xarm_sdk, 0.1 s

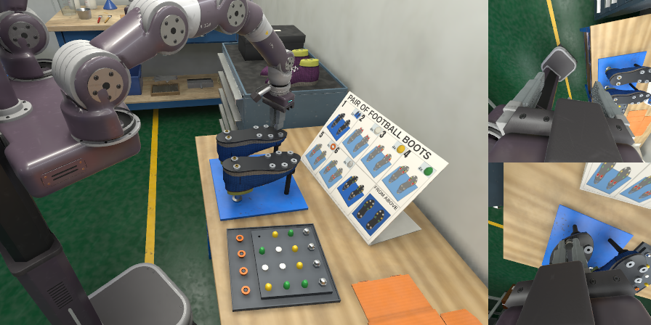R 604 -208 178, 8 0 -100, -5 -100 -1, 14. L 369 139 391, 0 0 -100, 57 -82 0, 94. Base. Camera -140 -749 724, 58 53 -62, 69 -72 3
right.set_servo_cartesian([604.4, -207.9, 178.2, -179.7, -4.3, -3.1])
right.set_gripper_position(130)
left.set_servo_cartesian([369.4, 138.5, 390.9, 180.0, 0.0, 34.9])
left.set_gripper_position(850)
base.move(0.0, 0.0, 0.0)

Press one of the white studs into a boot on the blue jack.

right.set_servo_cartesian([603.0, -207.7, 164.5, -179.7, -4.1, -3.1])
right.set_gripper_position(0)
left.set_servo_cartesian([369.1, 138.7, 391.0, 180.0, 0.0, 34.9])
base.move(0.1, 0.0, 0.0)
